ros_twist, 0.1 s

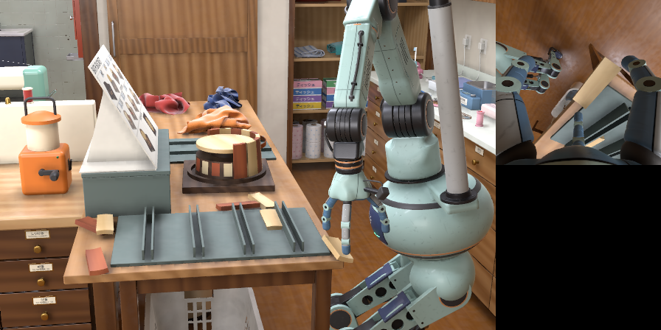R 178 382 44, -10 -1 -100, 98 16 -10, 138, tips 0 -77 147, 67 38 146, -67 39 146. Base. Camera 464 1737 633, -4 -95 -30, -100 4 0

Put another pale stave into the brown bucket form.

twist: {linear: {x: -0.001, y: 0.001, z: -0.020}, angular: {x: 0.00, y: 0.00, z: 0.00}}
gripper: {position: 0.139}
thumb: {thumb_x: 0.000, thumb_y: 0.000, thumb_z: 0.000}
index: {index_x: 0.000, index_y: 0.000, index_z: 0.000}
middle: {middle_x: 0.000, middle_y: 0.000, middle_z: 0.000}
cmd_vel: {linear: {x: 0.000, y: 0.000}, angular: {z: 0.00}}
